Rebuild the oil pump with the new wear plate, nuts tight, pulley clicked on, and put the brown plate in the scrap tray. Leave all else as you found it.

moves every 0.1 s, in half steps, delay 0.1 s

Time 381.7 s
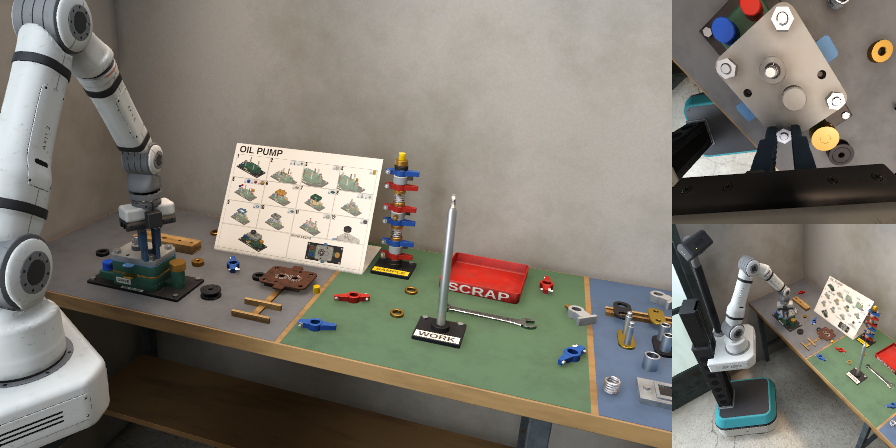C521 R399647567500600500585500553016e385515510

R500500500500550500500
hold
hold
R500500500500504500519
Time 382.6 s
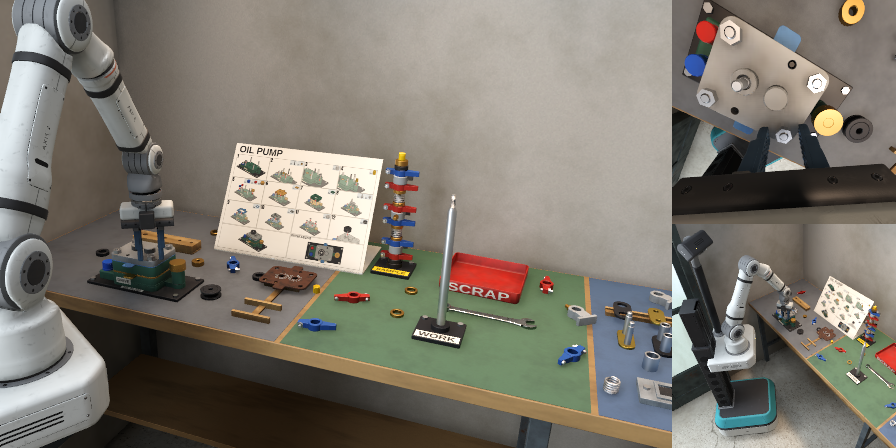C521 R400647567500600500597500524036e385515510

R500496500
R500478500
R501460498500498500500
R505450493500496500500
R512452489500492500500
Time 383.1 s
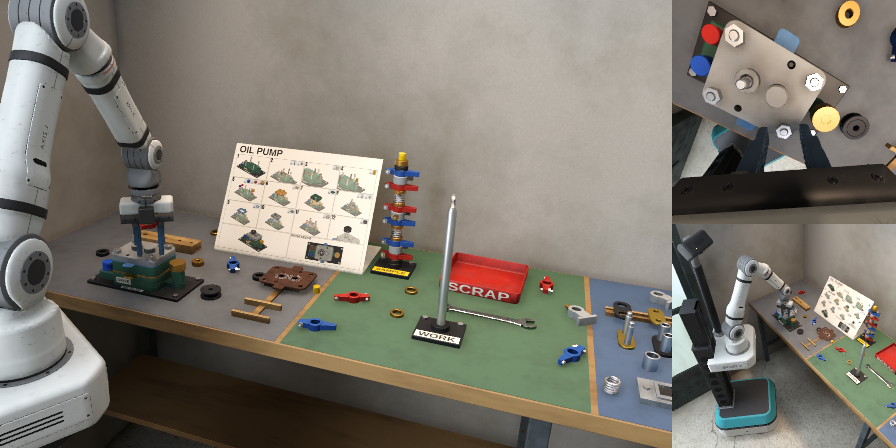C521 R400642567500600500597500524036e385514507

R525458481500482500500
R537464472500474500500
R547466464500468500500
R552464461500462500500
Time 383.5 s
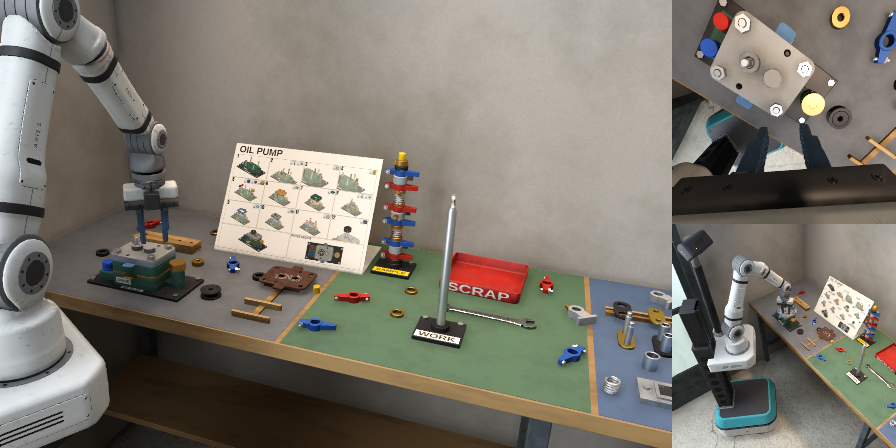C521 R404634564500600500594500535036e385510499

R556462459500460500500
R557462457500460500500
R555462456500462500500
R554462457498462499500
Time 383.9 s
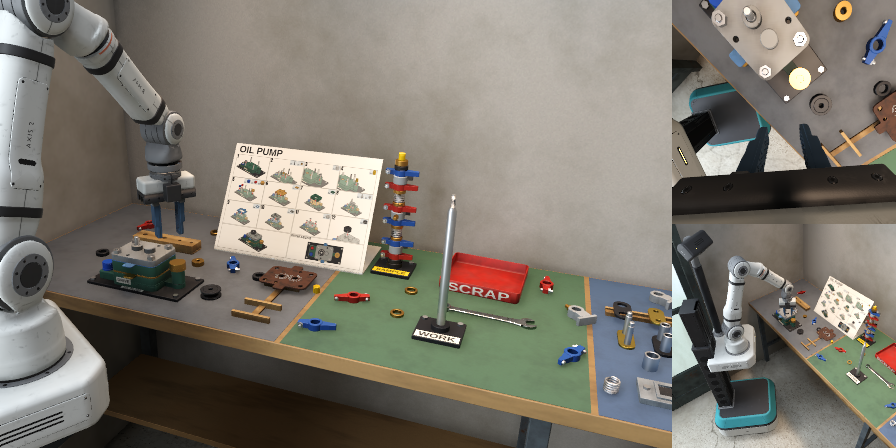C521 R416626555500600500581500559036e386507489

R556462459498460499500
R556462459498460499500
R556460459500462500500
R554460457500462500500
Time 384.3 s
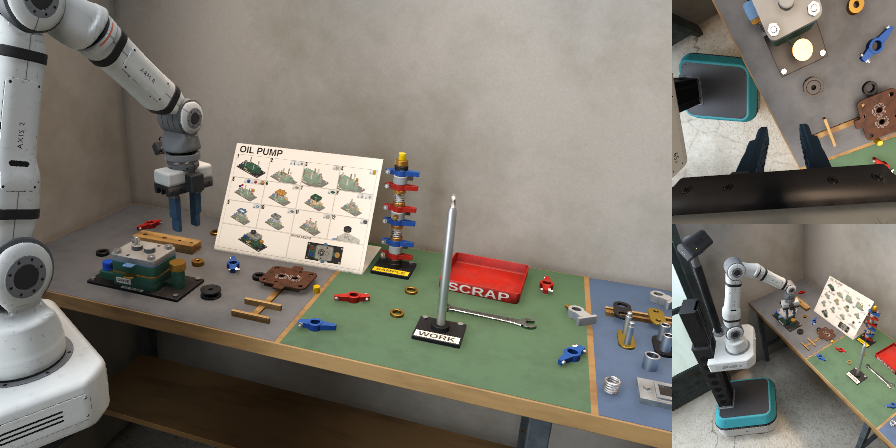C521 R427618546500600500561500579036e386505481

R554462457500460500500
R556464459500460497500
R556462459500460497500
R553462459498462499500
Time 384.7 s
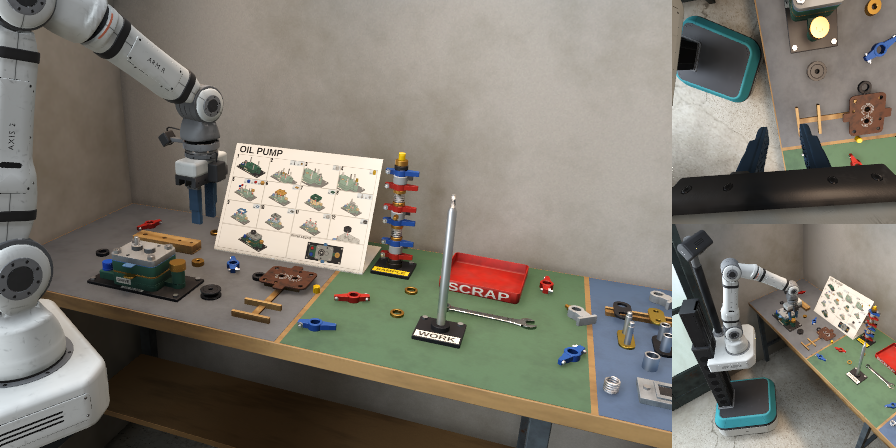C521 R438610538500600500537500593036e386504476

R547468464500468500500
R539476471500474500500
R528496481500480500500
R518512488498488499500
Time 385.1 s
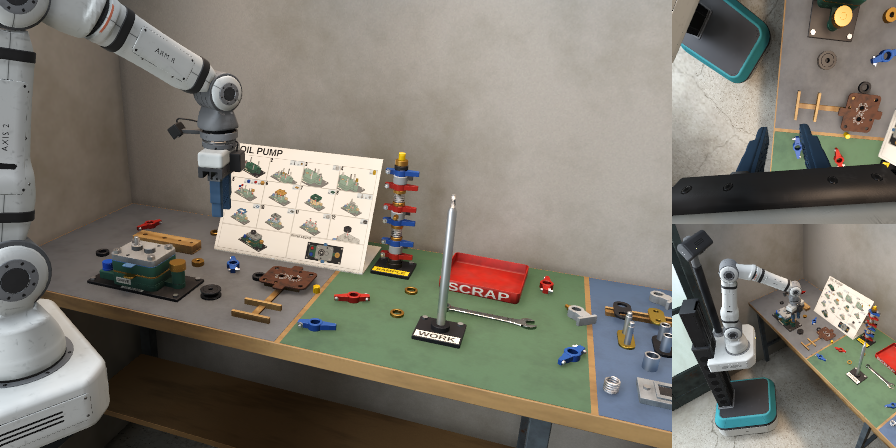C521 R448603530500600500514500599036e386504473

R507516493498494499500
hold
hold
hold
